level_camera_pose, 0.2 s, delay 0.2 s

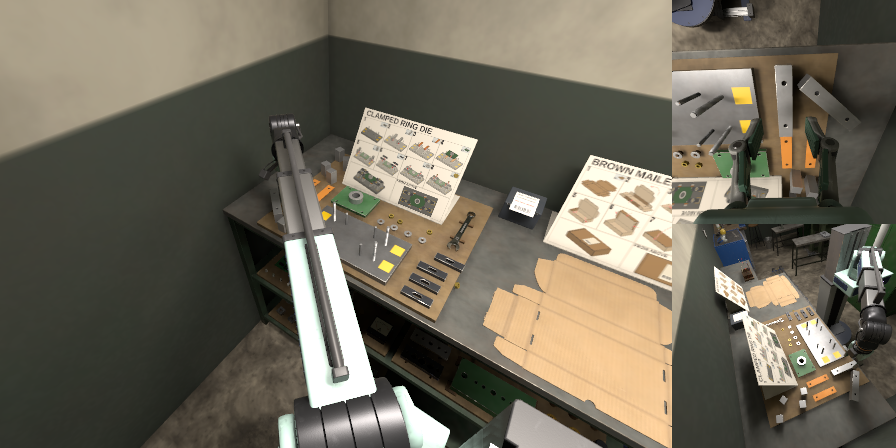R -148 646 818, 0 100 0, -82 0 57, 54. Base. Camera 792, 0 70 72, 100 0 0
R463661455500600500418500557054 B500500500

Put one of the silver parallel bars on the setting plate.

R464675456500600500418500557054
